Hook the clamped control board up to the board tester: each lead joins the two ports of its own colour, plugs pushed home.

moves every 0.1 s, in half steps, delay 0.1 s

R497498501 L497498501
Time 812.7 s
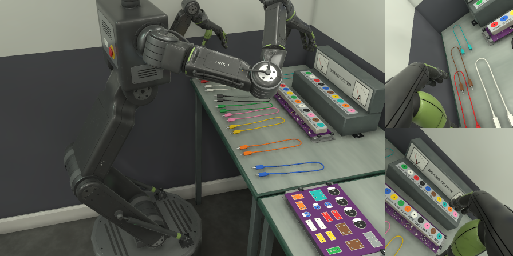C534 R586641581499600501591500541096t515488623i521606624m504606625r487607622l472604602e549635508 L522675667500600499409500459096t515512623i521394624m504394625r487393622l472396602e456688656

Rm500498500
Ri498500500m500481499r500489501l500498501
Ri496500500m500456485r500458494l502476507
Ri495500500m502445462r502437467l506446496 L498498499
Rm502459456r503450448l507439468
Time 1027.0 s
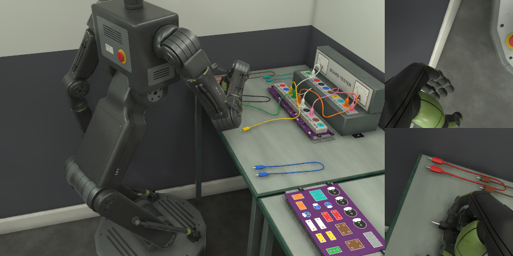C534 R528721642471596501503499600000t518535604i520557606m506544570r490540563l479539556e527689544 L368811602467565432506429430036t515479624i521428626m504427625r488427622l473425609e381687605

R503506499m500500497l500500498
Rm500500497r500500497l500500498
Rm500500497l500500498
hold
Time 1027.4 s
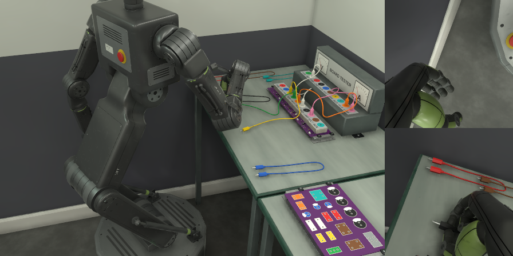C534 R528721642471596502503499600000t517535605i519557607m506544566r490540559l479540553e527689544 L368811602467565432506429430036t515479624i521428626m504427625r488427622l473425609e381687605

Rm500500497r500501498l500501498
R502498501t503515492i503485491r500501498
R503490499t502513494i502487493m500501498
R507478497t502512494i502488494r500501499l500501499
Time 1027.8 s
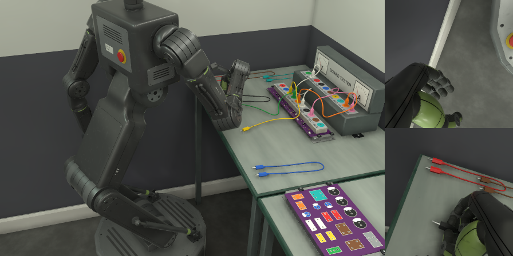C534 R528720642471596501503500600000t518535605i519557607m506544563r490541557l478541551e527689544 L369811602467565431506429430036t515479624i521428626m504427625r488427622l473425609e381687605

R521462492499502494500t501507497i502493496m500501499r500501499
R536448488497502486500t500503498i499496497m500501499
R554440482497504479500r499501499
R568436479496504473500t501504498
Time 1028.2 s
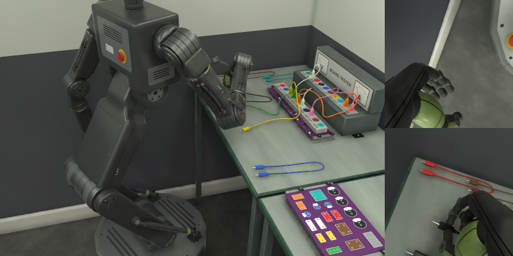C534 R535710639480598500505501600001t518535606i519557607m506545562r490542556l478542551e533685544 L368811602467565431506429430036t515479624i521428626m504427625r488427622l473425609e381687605

R575440474493504467500r500501499
R578446474492504464500t501503498i501496498
R578450474493506462500t500503499
R575450474493506462500
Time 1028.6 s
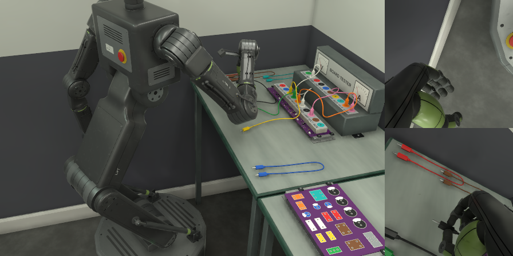C534 R553699634506600496509504600002t518535606i519557607m506546562r490543556l478542551e542679542 L369811602467565431506429430036t515479624i521428626m504427625r488427622l473425609e381687605

R575450474493506462500
R578450474492506464500t500504498i500495498
R578450474492504464500
R578450474493504462500
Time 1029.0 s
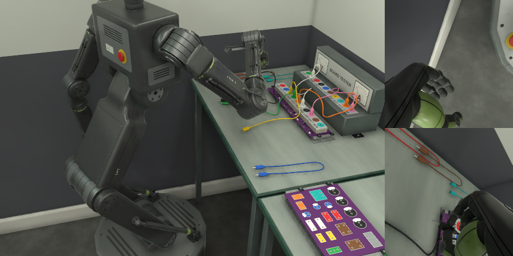C534 R571688628533594490515506599002t518535606i518557608m506546562r490543556l478542551e549672540 L369811602467565431506429430036t515479624i521428626m504427625r488427622l473425609e381687605

R577452476493506462500
R578458478493506462500
R583472484493504462500
R590484493493504462500
